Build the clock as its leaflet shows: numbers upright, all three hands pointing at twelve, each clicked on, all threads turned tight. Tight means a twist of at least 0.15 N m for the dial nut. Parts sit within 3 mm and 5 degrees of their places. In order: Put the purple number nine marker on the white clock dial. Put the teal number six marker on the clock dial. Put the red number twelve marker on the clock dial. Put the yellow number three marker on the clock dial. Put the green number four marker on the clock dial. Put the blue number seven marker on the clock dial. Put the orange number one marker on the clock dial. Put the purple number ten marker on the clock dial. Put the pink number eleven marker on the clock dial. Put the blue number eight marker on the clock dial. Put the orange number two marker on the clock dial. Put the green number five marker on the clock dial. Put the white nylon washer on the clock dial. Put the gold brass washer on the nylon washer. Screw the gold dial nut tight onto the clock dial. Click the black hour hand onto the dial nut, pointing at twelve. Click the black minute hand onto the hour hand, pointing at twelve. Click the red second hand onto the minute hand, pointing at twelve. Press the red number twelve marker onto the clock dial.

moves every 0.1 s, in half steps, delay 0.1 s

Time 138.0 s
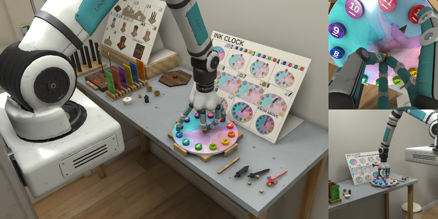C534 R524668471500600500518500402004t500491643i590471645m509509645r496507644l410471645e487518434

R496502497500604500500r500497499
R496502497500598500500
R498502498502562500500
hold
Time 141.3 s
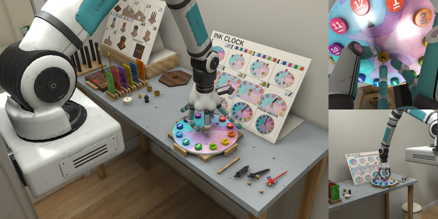C534 R524669471500600500445500417031t500477646i612464630m514519647r486520646l389464631e487518434

R498488498
R500482498
R501478496
R501482496
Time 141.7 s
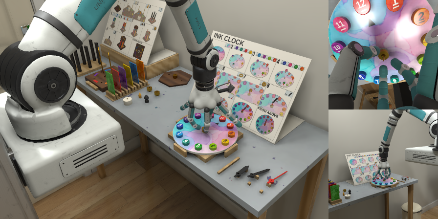C534 R524666471500600500445500417031t500477646i612464630m514519647r486519646l389464630e486516433

hold
hold
hold
Rt500496502i499500500m502504502r498503502l500500499
R498498498t500479506i493502505m512517505r487517505l506502505
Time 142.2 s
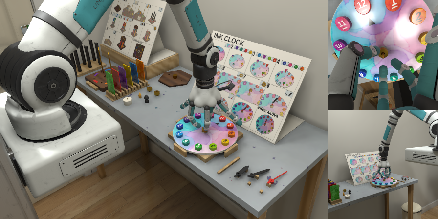C534 R524665471500600500445500417032t500476647i611464631m514519647r486520647l389464631e486515433

Rt500459506i483505511m526537505r473536505l516506511
Rt500448501i480507512m534547499r466547499l520507512
Rt500455495i482506509m529540495r471540495l519506510
Rt500471494r483524494
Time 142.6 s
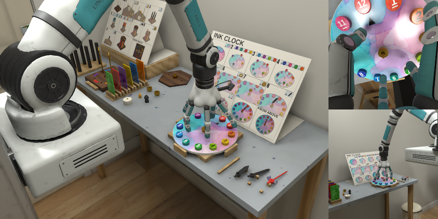C534 R524665471500600500445500417137t500425651i591471644m545562651r455562650l409471644e486515433

Rt500484495
hold
hold
R500498498500494500500t500501500i498500501
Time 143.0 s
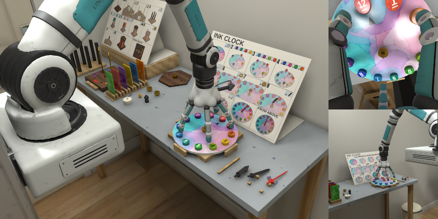C534 R524665471500600500445500417158t500409646i586472646m553573647r447572647l414472646e486515433

R500498498500458500500t500510501i495501501m498497500r502497500l504501501
R500500500500418500500t500514501i492503501m496494500r504494500l507503500
R500500500500398500500t500512500i490504500m494492500r506492500l510504500
R500500498500396500500t500508499i490504499m494491499r506492499l510503499
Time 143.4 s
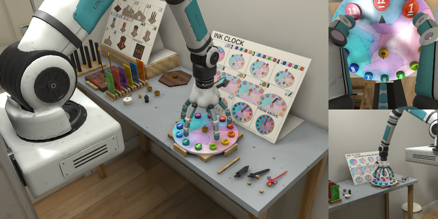C534 R524665471500600499493499400146t500422647i578475647m549567647r451567647l421475647e486516433

R501498496502396500500t500505499i491503499m494491499r506492499l510503499
R501498496502396502500t500504500i490503500m494491500r506492500l510503500
R500500498500396500500t500504500i490503500m494492500r506491500l510503500
R500500498500396500500t500505500i489503500m493491500r507491500l511504500
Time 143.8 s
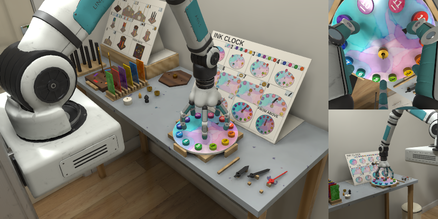C534 R524665471500600500565500424126t500428647i566479647m541556647r459557647l433478647e486516433

R498500498500396500500t500506500i489503500m493491500r507491500l511504500
R498500498500396500500t500507500i489504500m493490500r507491500l511504500
R498500498500396500500t500508500i489504500m493490500r507491500l511504500
R500498498500396500500t500509500i489504500m493490500r507490500l512504500
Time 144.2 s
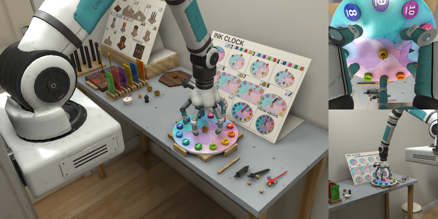C534 R524665471500600500600500492103t500436647i554483647m533546647r467546647l446483647e486516434

R501500496500396500500t500509500i489504500m493490500r507490500l512503500
R500500498500396500500t500509500i489504500m493490500r507490500l511503500
R500500498500396502500t500509500i488504500m493490500r507490500l511503500
R500498498500396502500t500510500i488503500m493490500r507490500l511504500
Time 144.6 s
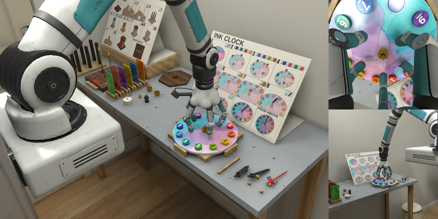C534 R524666471500600500576500565077t500447647i541487647m525534647r475535647l459486647e486516434

R499500496500396500500t500511500i488503500m493490500r507490500l511504500
R499500496502396500500t500511500i488503500m493490500r507490500l511504500
R498500498502396500500t500511500i488504500m492490500r507490500l512504500
R500498498500398500500t500511500i495502500m496496500r503495500l507502500
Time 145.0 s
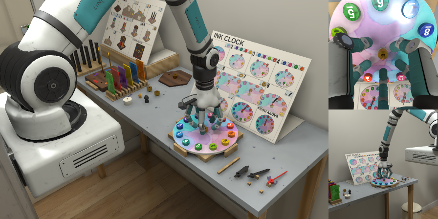C534 R524666471500600500508500600050t500460647i528491647m517523647r482524647l471491647e487516433

R500500498500396500500t500512500i495502500m496496500r503495500l505502500
R500500498500396500500t500512500r502497500l504501500
R498500498500396500500t500502499i497501499m498497499r502497499l503501499
R498498498500396500500t500503498i491503497m495493497r506493497l509503497
